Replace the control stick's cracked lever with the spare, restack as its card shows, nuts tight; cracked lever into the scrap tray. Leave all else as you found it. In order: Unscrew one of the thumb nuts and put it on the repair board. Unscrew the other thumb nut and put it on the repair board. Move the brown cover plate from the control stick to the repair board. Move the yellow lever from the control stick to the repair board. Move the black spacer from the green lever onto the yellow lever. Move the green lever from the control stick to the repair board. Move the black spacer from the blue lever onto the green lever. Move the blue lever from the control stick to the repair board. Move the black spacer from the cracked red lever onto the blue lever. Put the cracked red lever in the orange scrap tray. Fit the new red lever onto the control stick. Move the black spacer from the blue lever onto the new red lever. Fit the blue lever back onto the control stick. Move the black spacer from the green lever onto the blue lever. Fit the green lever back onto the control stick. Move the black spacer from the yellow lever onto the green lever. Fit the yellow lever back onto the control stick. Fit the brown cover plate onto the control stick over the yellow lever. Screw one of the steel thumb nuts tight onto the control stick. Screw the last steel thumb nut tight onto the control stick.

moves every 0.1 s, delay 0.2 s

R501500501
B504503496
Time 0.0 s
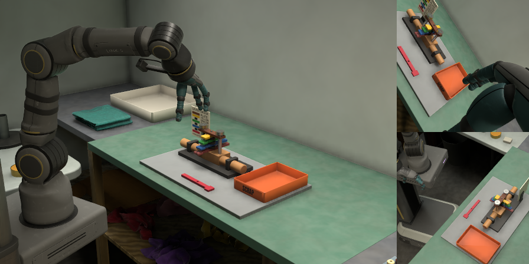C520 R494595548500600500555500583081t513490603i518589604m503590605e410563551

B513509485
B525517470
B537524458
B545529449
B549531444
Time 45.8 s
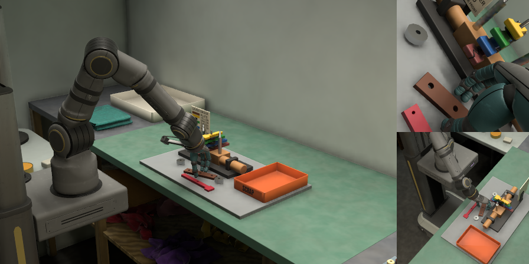C520 R499670629500600499553501585034t513516605i520563605m506563606e436569584

R502475508500528500500
R502474510500535500500
R503476510500535500500
R503479509500531499500
R503481508501526499500
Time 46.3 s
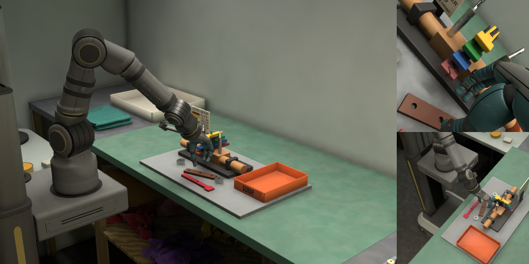C520 R500662631499600499575501566036t513516605i520563606m505564606e426564592

R502483507501524500500
R502482507501525500500
R503480508500528500500
R504478508500532499500
R505475509500536499500
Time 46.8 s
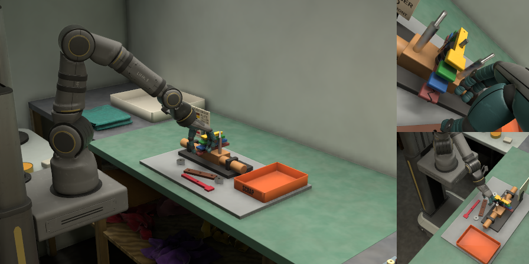C520 R500653635499600500596501529036t513516605i520563606m505564606e416562599

R506471510500542499500
R506471513500546499500
R505473515499549499500
R505481517499548499500
R505490518499545499500
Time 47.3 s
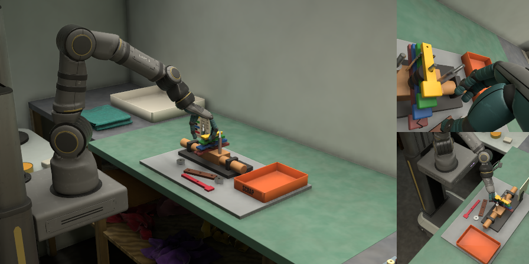C520 R502643639499600500598501480036t513515605i520563606m505564606e418563600

R504498517500538499500
R503503514500529500500
R502504508500519500500
R501503504
hold
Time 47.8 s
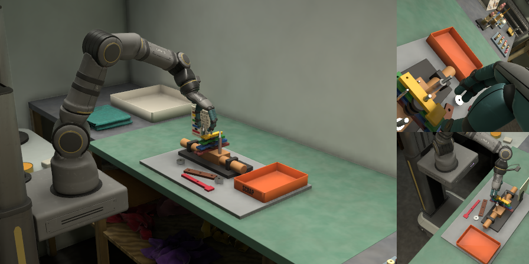C520 R504639646500600500569500428036t513515605i520563606m505564606e435568606

hold
hold
R501504499
R501508499500501500500
R501515499
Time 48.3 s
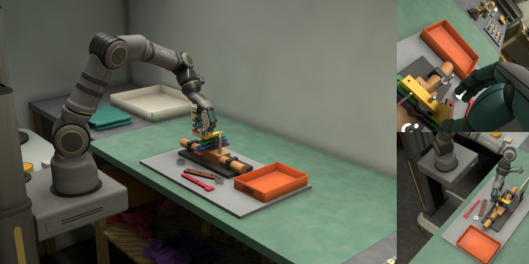C520 R504640647500600500563500422036t513515605i520563606m505564606e437570608

R501519500
R501518500
R500515500t500503500i500497500m500497500
Rt500506500i500494500m500494500
R500504500
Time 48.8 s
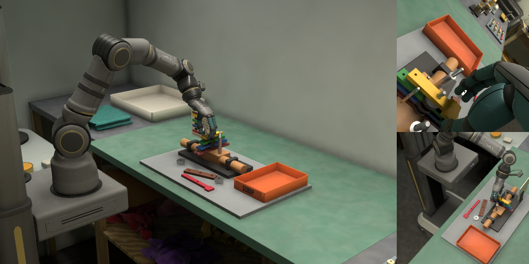C520 R504646647500600500562500422035t513516605i520563606m505564606e439571609

Rt500505500i500494500m500494500
Rt500505500i500494500m500494500
Rt500500499i500496500m500497500
Rt501508498i499497499m500497498
Rt501516496i499494498m500494497
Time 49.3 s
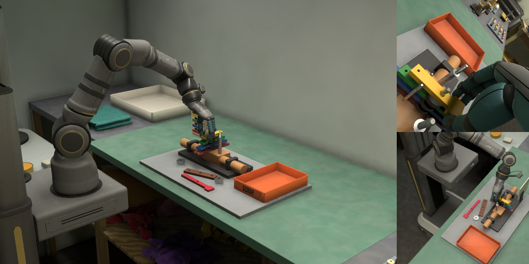C520 R504648647500600500562500422023t513520605i521556606m505556606e440571609

Rt502522493i498491497m500491496
hold
Rt502521493i499489496m500490496
hold
Ri499489497
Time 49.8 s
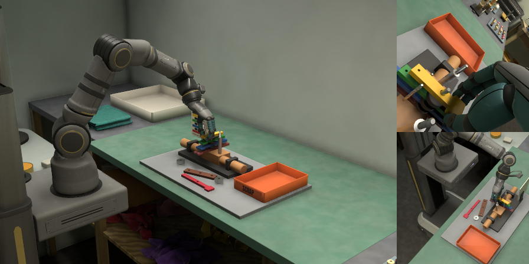C520 R504648647500600500562500422021t513523604i520556606m505556605e440571609

R500497500
R500492500
R500486500
R500481500
R500479500
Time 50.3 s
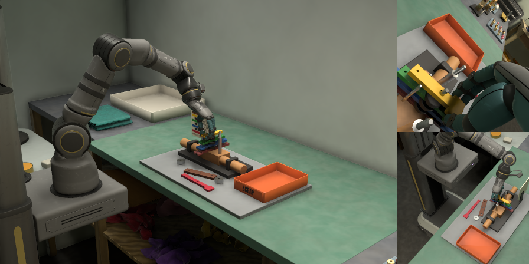C520 R504646647500600500562500422021t513523604i521556605m506556605e440571609

R500479500
R501484500
hold
hold
hold
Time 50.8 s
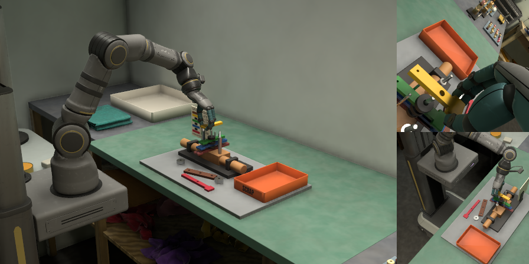C520 R504639647500600500562500422021t513523604i521556606m506556605e437570608

hold
R496498496
R490497492
R481497485
R472499480
R464507475
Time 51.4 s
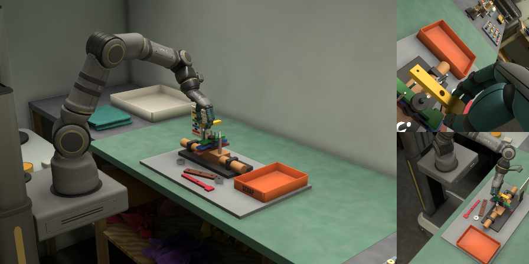C520 R502638646500600500562500422021t513523604i521556606m506556605e435569607

R458516474
R456528477
R458537481
R460543484
R462546486
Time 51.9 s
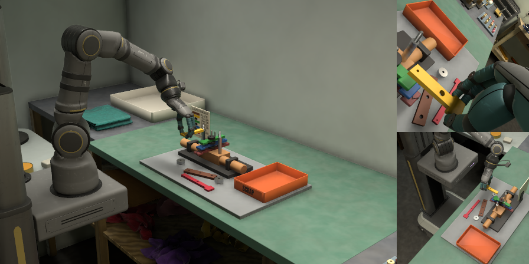C520 R486643636500600500562500422021t513523604i521556606m506556605e420563603

R464546488
R466544489
R473539491
R481533493t502516496i498492498m499492498
R489526496t501505499i499497499m500497499
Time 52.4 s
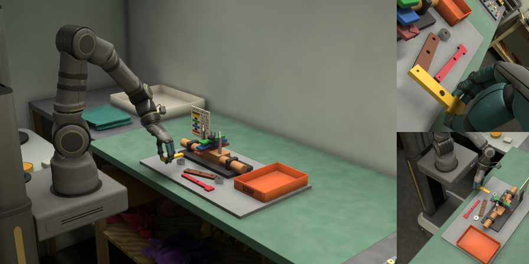C520 R470662631500600500562500422021t513523604i521556606m506556605e417563603

R495519498t500499500i500501500m500501500
R499511500t500499500
Rt500499500i500502500m500502500
Rt500498500i500502500m500502500
Rt500495500i500506500m500506500
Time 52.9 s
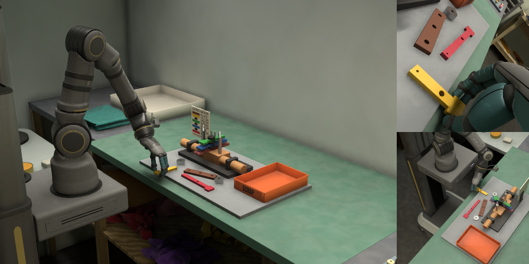C520 R466672630500600500562500422025t513520605i520557606m506557606e422564605

Rt500495500i500506500
hold
hold
hold
R501494500
R502488501500501500500t500501500i500499500m500499500
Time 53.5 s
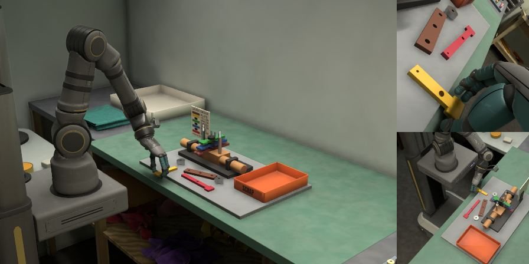C520 R466672630500600500562500422036t513515605i520564606m506563606e423564606

R508482503500504500500
R517478507500507500500
R528474513500511500500
R536471518500515500500
R541468521500517500500
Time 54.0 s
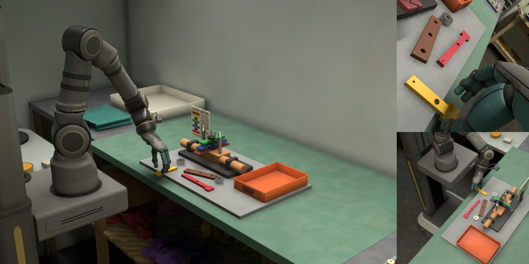C520 R469666631500600500558500419035t513516605i520563606m506563606e422564605

R544466522500519500500e537513508
R546465523500519500500
R547465523500520500500
R547465523500519500500
R545467522500519500500
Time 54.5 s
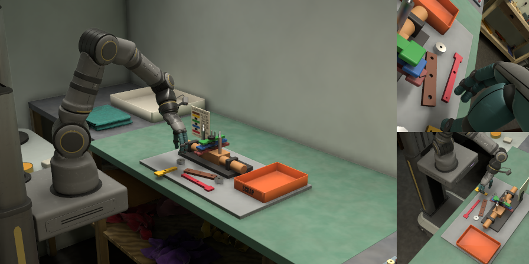C520 R487652640500600500536500407034t513516605i520563606m506563606e436569608

R543474521500517500500
R538482519500515499500
R530490515500512499500
R522495511500508499500
R513498506
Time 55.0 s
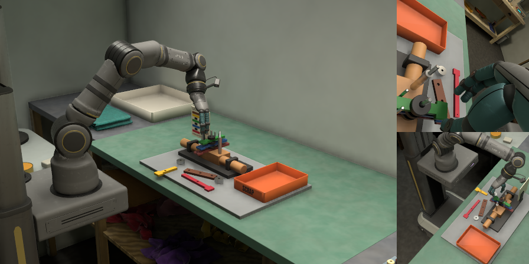C520 R503641648499600500513500401034t513516605i520563606m506563606e448578615

R506500503500502500500
R502500501
hold
hold
hold
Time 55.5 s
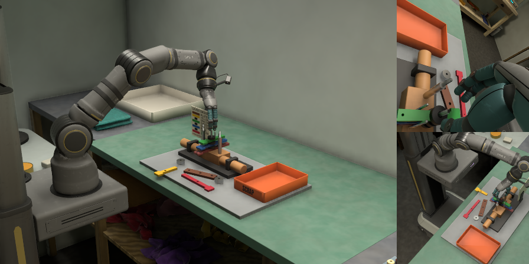C520 R509640651499600500505500400034t513516605i520563606m506563606e452585620

R500504499
R500509499
R500516499
R500521500
R500521500
R500517500t500503500i500496500m500496500
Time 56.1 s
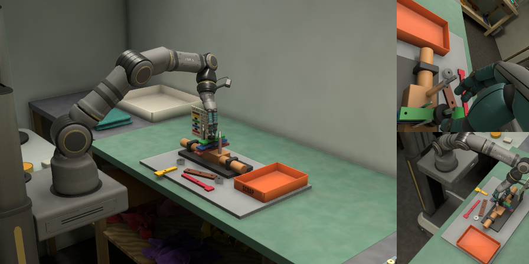C520 R509643651499600500505500400034t513516605i520563606m506563606e453585620

R500511499t500505500i500494500m500494500
R500506499i500494500m500494500
Rt499505500i500494500m500494500
Rt499505500i500494500m500494500
Rt500505500i500493500m500494500
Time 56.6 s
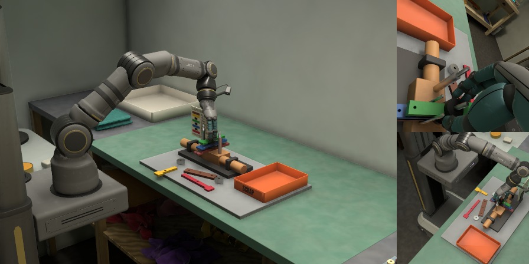C520 R509649651500600500505500400024t513520605i520557606m506557606e453586620

Rt500502499i499498499m499498499
Rt501507498i499497499m499496498
Rt501513496i499495498m499495497
Rt502515496i499493498m500493497
R500499500t501514496
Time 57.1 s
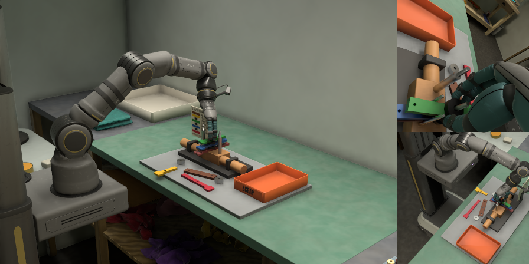C520 R509649651500600500505500400020t513522605i520554606m505554606e453586620

R500493500i499492498m500492497
R500486500
R500479500e499497497
R500475500
R501475499
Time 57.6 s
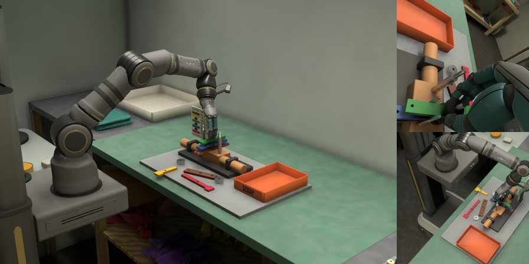C520 R509646651499600500505500400018t512523604i521553606m506553606e453585620

R501478500
R501485500
hold
hold
hold
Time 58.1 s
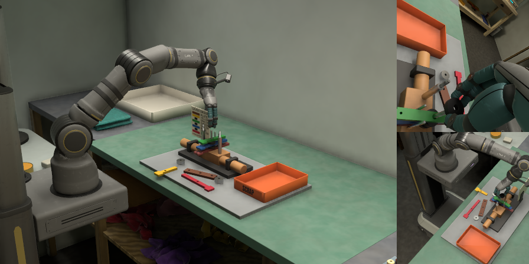C520 R509638651499600500505500400018t512523604i521553606m506553606e452585620

hold
R494501497500497500500
R487502494500494500500t503514496i498492497
R477507489500489500500
R468514485500485500500
R461525482500481500500
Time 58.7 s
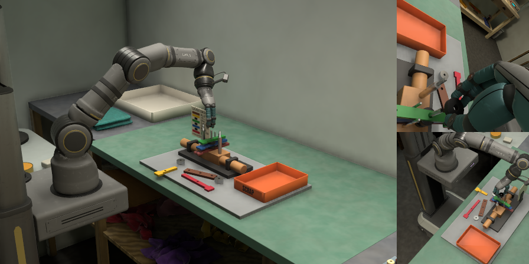C520 R505639650500600500511500401018t513523604i520553605m506553605e449580617

R456533479500479500500
R454539478500477500500
R453541478500476500500
R454541478500476501500
R456539479499477501500
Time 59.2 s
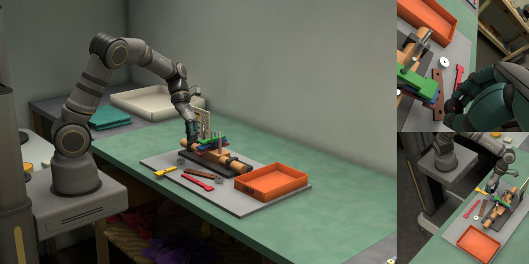C520 R488652642501600500541500409018t514523604i520554605m506553605e434568608

R463536482499481501500t500514496
R472532486500486501500t500511497i499494498m499495498
R483526492500492501500t500504499i500498499m500498499
R492520496t501500500i500501500m500501500
R498512499t501499500i500501500
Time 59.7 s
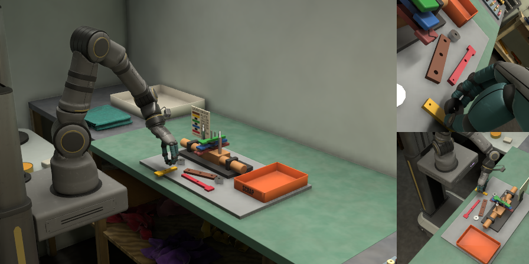C520 R474666635500600500562500422018t513522604i520554605m505553605e425565606

Rt501498500i500502500m500502500
Rt500498500i500502500m500502500
Rt500495500i500507500m500507500
Rt499495500m500507500
Rt499497500
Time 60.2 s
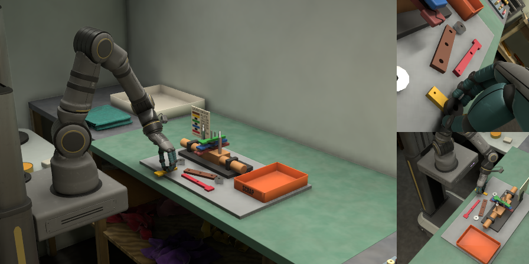C520 R473670635500600500563500423024t514519604i521557605m506556606e427565607

hold
hold
R501494500
R503487500t500499500i499501500m500501500
R511478503
R520473507i500501500
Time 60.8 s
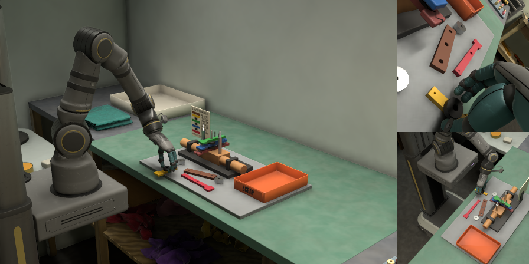C520 R473669635500600500563500423034t513516604i520562605m506562606e426565607

R532467511
R540463514
R546460516e517505499
R547459517
R544462516
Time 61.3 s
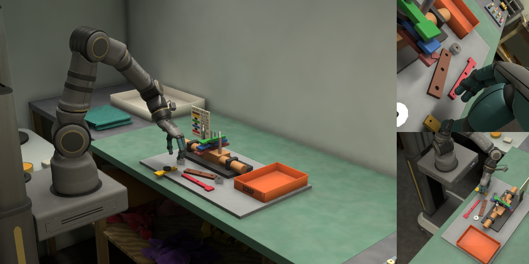C520 R482658638500600500563500423036t513515604i520563605m506563606e426565606

R539466514
R530474510
R522481507
R512489504
R506495502
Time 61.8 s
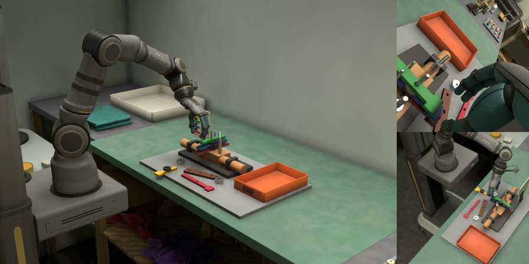C520 R499643644499600500563500422036t513515604i520563605m506563606e434568607

hold
hold
hold
R500504501500504500500
R499510503500508500500
R499519503
